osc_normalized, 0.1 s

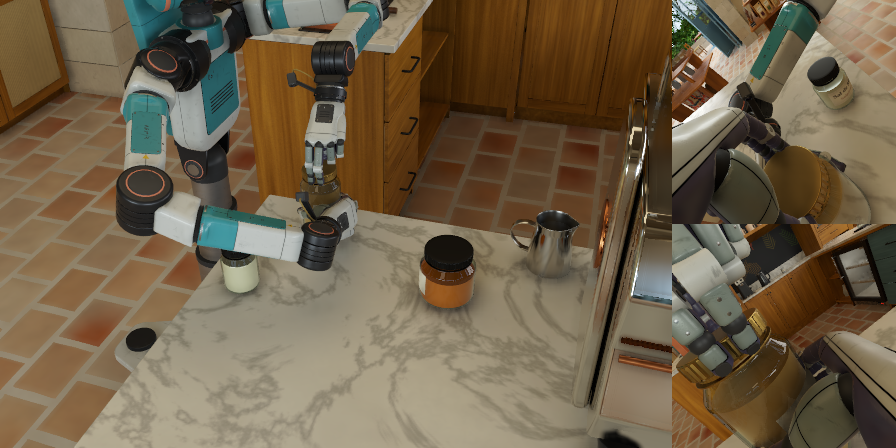R 402 -218 73, -70 63 -35, 67 74 0, 77, tips 15 2 123, 21 96 121, 4 91 123, -13 92 120, -28 89 104. L 401 -218 161, 0 1 -100, -15 99 1, 63, tips 15 -8 123, 24 -86 123, 5 -85 123, -8 -29 69, -17 -30 59. Camera 877 -1377 909, -29 76 -58, 94 34 -4

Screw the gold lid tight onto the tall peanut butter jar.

[0.000, 0.000, 0.000, 0.000, 0.000, 0.000, -0.32, 0.000, 0.000, 0.000, 0.000, 0.000, 0.000, 0.000, 0.000, 0.000, 0.000, 0.000, 0.000, 0.000, 0.000, 0.000, 0.000, 0.000, 0.000, -0.002, -0.001, -0.251, -0.03, 0.000, 0.000, 0.000, 0.000, 0.000, 0.000, 0.000, 0.000, 0.000, 0.000, 0.000, -0.010, 0.000, 0.000, 0.000]
